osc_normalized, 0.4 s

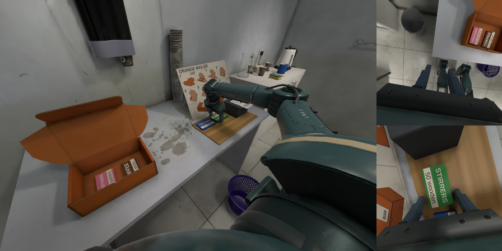R 508 -543 26, 1 -34 -94, -100 -2 0, 73. L 276 251 282, 17 0 -99, 0 -100 0, 40. Base. Head -35 37. Camera 100 -50 437, 65 -46 -61, -58 -82 0

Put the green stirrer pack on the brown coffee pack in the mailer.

[0.000, 0.000, 0.000, 0.000, 0.000, 0.000, -0.20, 0.000, 0.000, 0.000, 0.000, 0.000, 0.000, 0.27, 0.000, 0.000, 0.000, 0.000, 0.000]
